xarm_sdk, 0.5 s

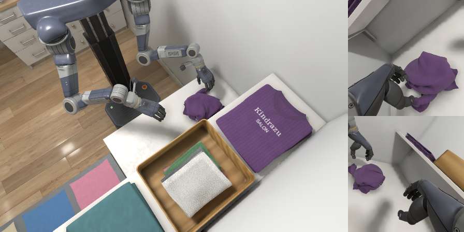R 525 -4 263, 20 17 -96, 74 62 26, 40, tips 15 19 124, 21 75 126, 4 74 125, -12 75 122, -27 77 109. L 494 345 146, 9 1 -100, -99 -5 -9, 49, tips 15 -15 124, 21 -79 125, 4 -80 125, -12 -80 122, -28 -82 109. Base. Camera 920 -181 1286, -30 22 -93, 59 81 0
right.set_servo_cartesian([524.7, -3.6, 262.5, 164.8, 0.2, 130.0])
right.set_gripper_position(358)
right.move_thumb(15.2, 18.9, 124.4)
right.move_index(20.7, 74.5, 125.5)
right.move_middle(4.1, 74.0, 125.4)
right.move_ring(-12.5, 75.1, 121.8)
right.move_little(-27.4, 77.4, 109.1)
left.set_servo_cartesian([493.7, 344.8, 145.6, -175.0, 0.4, -86.9])
left.set_gripper_position(437)
left.move_thumb(15.0, -15.2, 124.5)
left.move_index(21.0, -79.2, 125.2)
left.move_middle(3.9, -79.9, 125.2)
left.move_ring(-12.4, -79.9, 121.6)
left.move_little(-27.7, -82.1, 108.7)
base.move(0.0, 0.0, 0.0)

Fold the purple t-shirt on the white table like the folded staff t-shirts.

right.set_servo_cartesian([524.8, -3.5, 262.4, 164.7, 0.2, 130.0])
right.set_gripper_position(357)
right.move_thumb(15.2, 18.7, 124.1)
right.move_index(20.8, 75.0, 125.5)
right.move_middle(4.0, 74.0, 125.4)
right.move_ring(-12.5, 75.4, 121.1)
right.move_little(-27.3, 77.6, 109.1)
left.set_servo_cartesian([483.3, 352.2, 108.4, -175.1, 0.3, -82.5])
left.set_gripper_position(441)
left.move_thumb(15.1, -14.3, 124.6)
left.move_index(21.0, -79.7, 125.2)
left.move_middle(3.9, -79.7, 125.1)
left.move_ring(-12.4, -80.3, 121.6)
left.move_little(-27.7, -82.4, 108.8)
base.move(-0.2, 0.0, 0.0)
